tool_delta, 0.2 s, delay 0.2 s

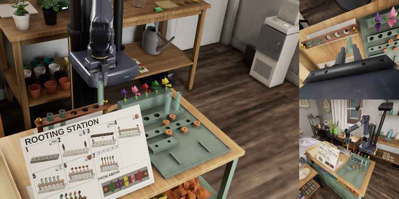R -132 791 1211, 0 100 2, 85 -1 53, 24. Base. Camera 1019, 5 58 82, 100 -8 0

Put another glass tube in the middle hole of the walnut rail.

R524414498501501500476
